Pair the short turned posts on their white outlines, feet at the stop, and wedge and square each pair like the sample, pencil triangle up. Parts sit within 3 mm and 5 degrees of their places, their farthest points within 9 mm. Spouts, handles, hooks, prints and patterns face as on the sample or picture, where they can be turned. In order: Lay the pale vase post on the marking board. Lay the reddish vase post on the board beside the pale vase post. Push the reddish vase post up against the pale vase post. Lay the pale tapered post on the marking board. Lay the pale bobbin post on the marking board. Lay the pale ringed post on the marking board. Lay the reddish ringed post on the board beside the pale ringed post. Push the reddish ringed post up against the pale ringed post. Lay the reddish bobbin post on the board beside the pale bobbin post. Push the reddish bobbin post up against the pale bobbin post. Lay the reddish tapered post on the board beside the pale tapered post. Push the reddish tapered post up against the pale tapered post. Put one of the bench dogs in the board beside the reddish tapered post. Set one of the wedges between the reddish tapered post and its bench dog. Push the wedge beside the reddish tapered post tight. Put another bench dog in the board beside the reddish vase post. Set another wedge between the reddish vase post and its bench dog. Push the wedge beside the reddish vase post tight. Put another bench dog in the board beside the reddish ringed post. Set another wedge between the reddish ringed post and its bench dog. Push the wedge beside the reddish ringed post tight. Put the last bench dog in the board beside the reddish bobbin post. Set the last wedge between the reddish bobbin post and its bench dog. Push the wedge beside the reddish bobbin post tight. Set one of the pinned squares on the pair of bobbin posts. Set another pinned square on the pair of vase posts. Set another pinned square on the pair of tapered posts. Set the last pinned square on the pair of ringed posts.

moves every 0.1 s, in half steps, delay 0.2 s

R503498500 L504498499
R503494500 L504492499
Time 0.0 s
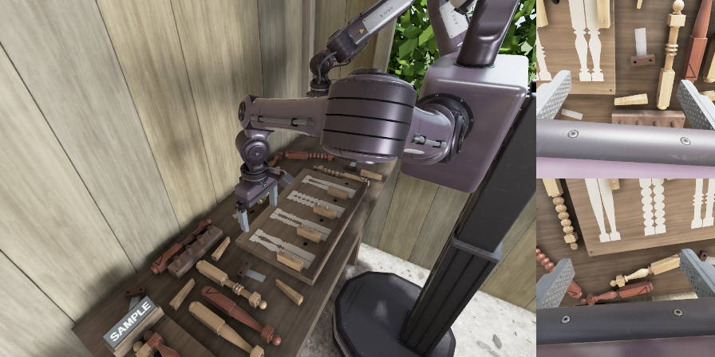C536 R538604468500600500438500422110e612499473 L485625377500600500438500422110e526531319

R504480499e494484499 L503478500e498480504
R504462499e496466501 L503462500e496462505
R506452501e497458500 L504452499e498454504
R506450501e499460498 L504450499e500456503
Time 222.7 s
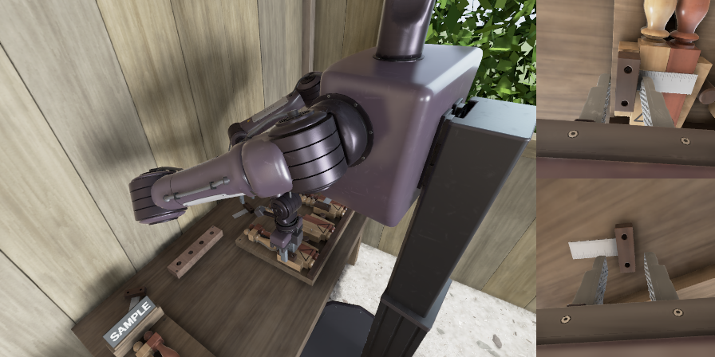C536 R467674451500600500581500558038e531568456 L503667378501600500556500583031e441574344

R503536498 L425438487501484502500e474430421
R503526498501498502462 L400460483501480502500
R502512499 L389482481501478502500
L389496481502478503500
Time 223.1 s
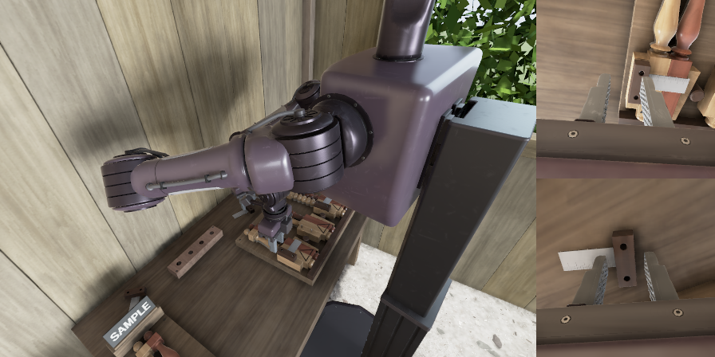C536 R467682451500600500581499558038e530572452 L492655377499600501550499587031e436562336

L392500483502478503500
R506498501 L402502486502480503500
L427506490500486503500
L457508494500492503500
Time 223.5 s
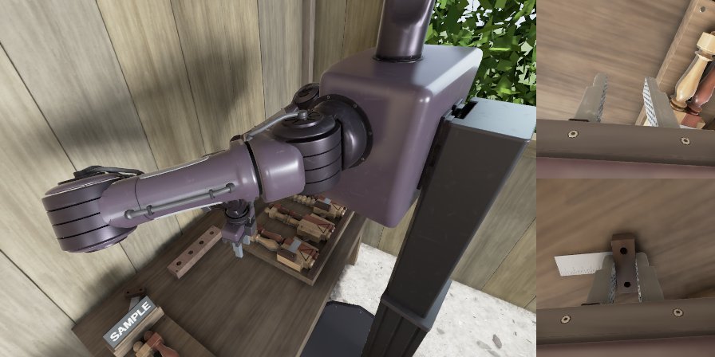C536 R467684451500600501581500559020e530573451 L464653372498600503533498595038e439554307

L480504497501496502500
hold
hold
hold
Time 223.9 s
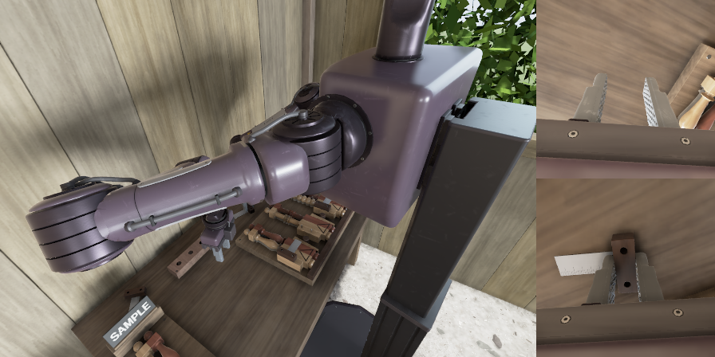C536 R467684451500600501581500559020e530573451 L456654371497600503527498596038e440554304

hold
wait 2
L504498502
hold
hold
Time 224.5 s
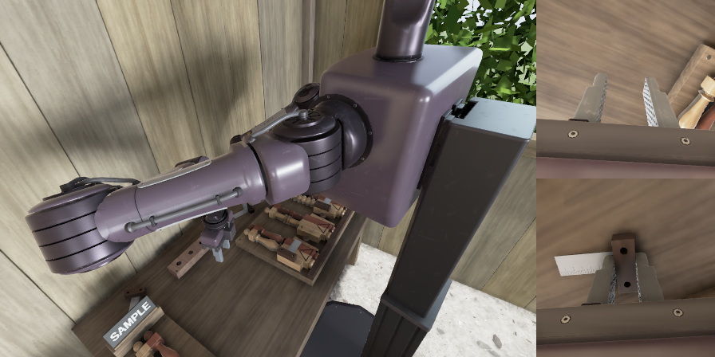C536 R467684451500600501581500559020e530573451 L456654371497600503527498596038e440554304

hold
R504480499500502500500 L488500496500496500500
R510458500500506500500 L467500494500492500500
R522430504500516500500 L439498489501488502500
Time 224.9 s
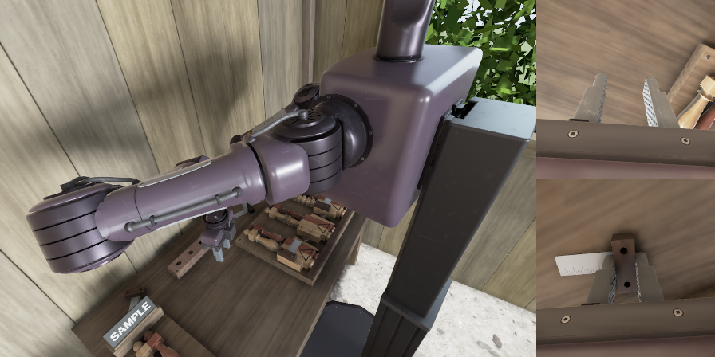C536 R467682451500600501581500558020e530572452 L455654371497600503526498596038e440554304

R540412504499530498500e539448563 L414498485502484503500e511488480
R568414506498556501500e560458575 L400500483502480503500
R593430508498578501500e584476578 L390500482502478503500
R610456510497592500500 L390500482502478503500
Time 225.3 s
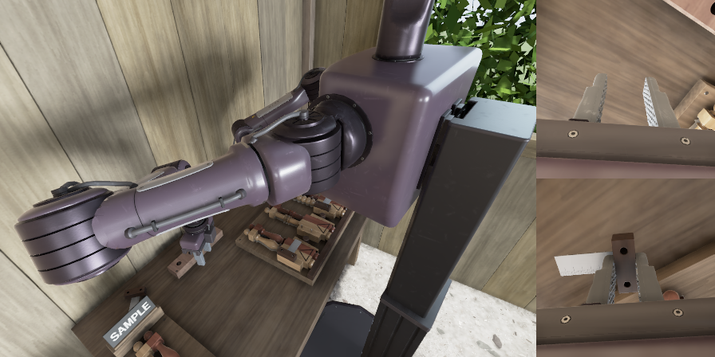C536 R475665452500600501593500536020e540562467 L436654368495600504514497599038e442552299

R616478511499598498500 L390500482504478502500
R617492510499600498500 L390502482504478502500
R616498509499600498500 L389506481502478503500
R615500510499600498500e603508525 L392518483502478503500
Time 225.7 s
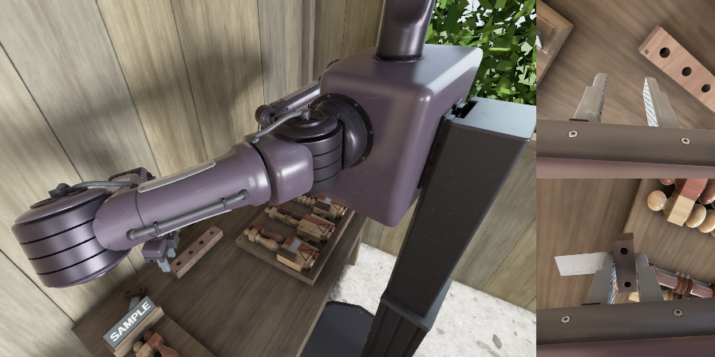C536 R500659454500600501594501465020e564564480 L411655364493600505497495600038e442552299

R616500511500598500500e605502517 L398532484504480502500
R616500511500598500500e609502509 L418552484504484502500
R615502510498600501500e612498499 L441566490502488503500
R615502510498600501500e611488490 L469560495
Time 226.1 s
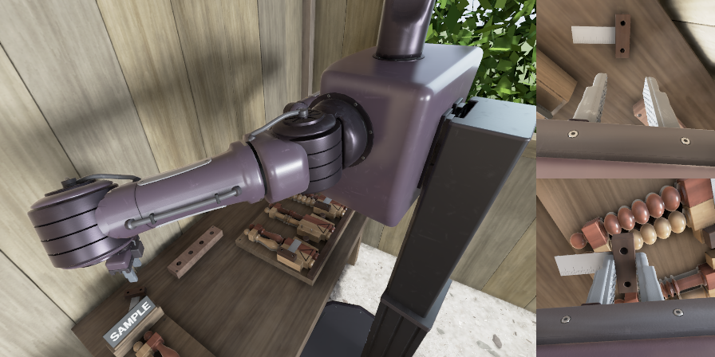C536 R525659456500600501543501410020e588565484 L388663360492599507482492598038e439556308

R615502510499598498500 L492542499500498503500
R609508509499592498500 L502520499
R595514506500582500500
R567518504500558500500
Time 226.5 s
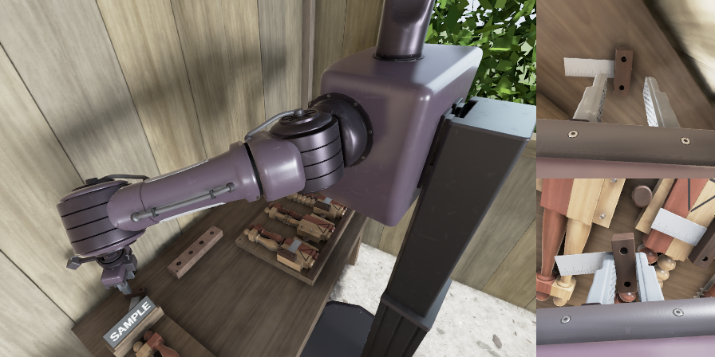C536 R549660458500600500471500404020e614562480 L384673360490599506480492598038e438561315

R537518503500532500500
R515512504500514500500
hold
hold
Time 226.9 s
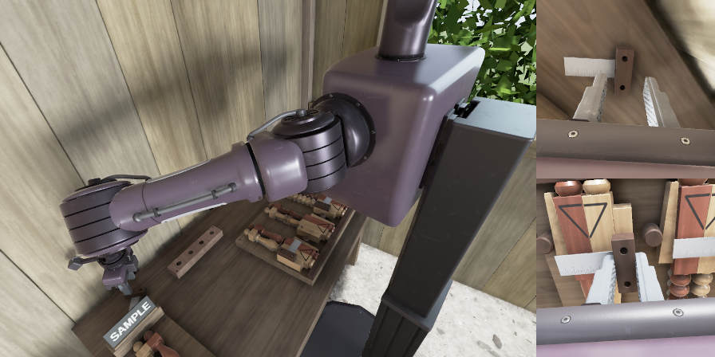C536 R559664459500600500443500418020e623560477 L384673360490599506480492598038e438561315

R503498498
hold
hold
R502500499
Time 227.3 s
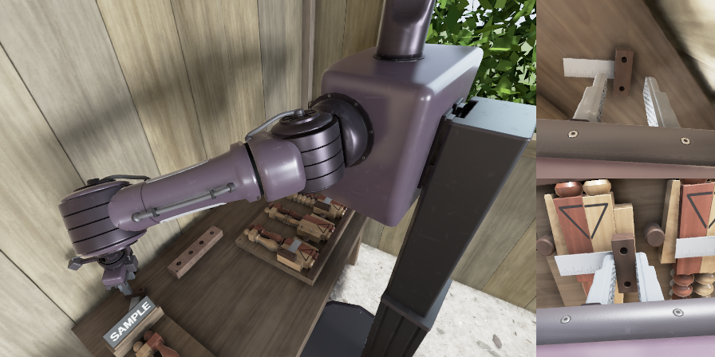C536 R559664459500600500443500418020e623560476 L384673360490599506480492598038e438561315

L500498497
hold
hold
hold
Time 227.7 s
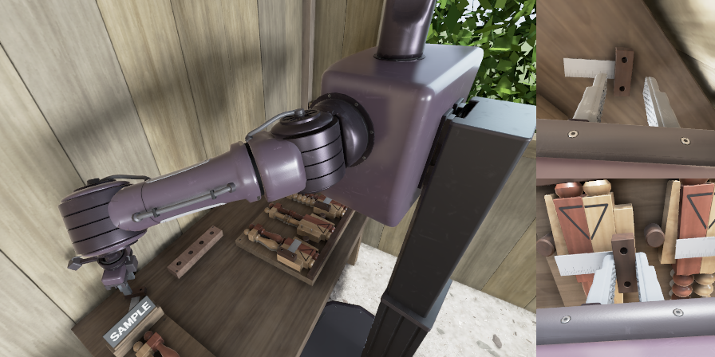C536 R559664459500600500444500417020e623560477 L384673359490599506480492598038e438561315

R502502499
R499506498
R497508500
R500510500
R502510499
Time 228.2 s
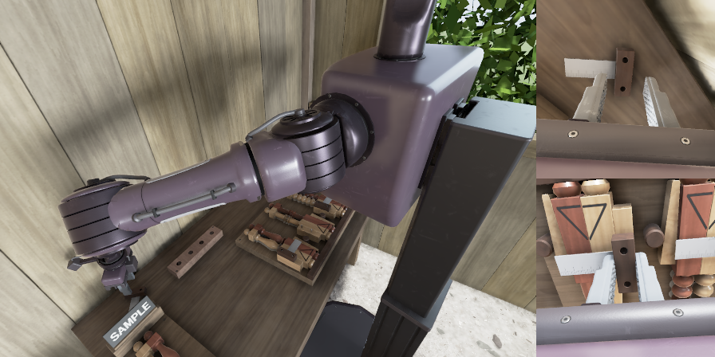C536 R559665459500600500444500417020e622560477 L384673359490599506480492598038e438561314

R502510499
R502510499
R502510499
R502510499
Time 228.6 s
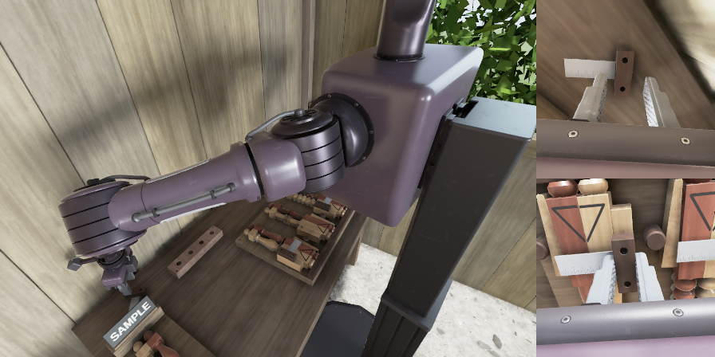C536 R558667459500600500443500418020e621561477 L384673359490599506480492598038e438561314

R502510499498500501511
hold
hold
hold
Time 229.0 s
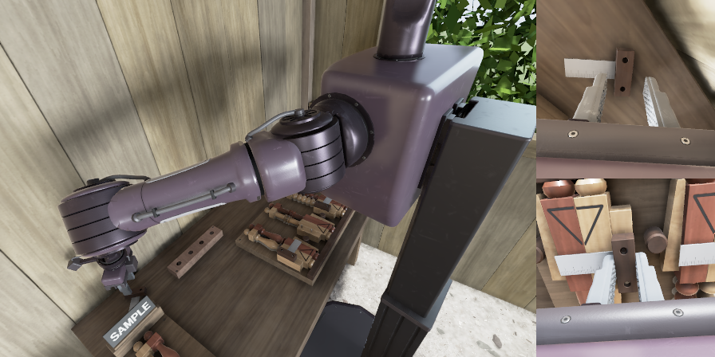C536 R558669459500600500444500417020e621562477 L384673359490599506480492598038e438561314

hold
hold
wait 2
R503486500 L504508499
R503470500 L506522501502500499500
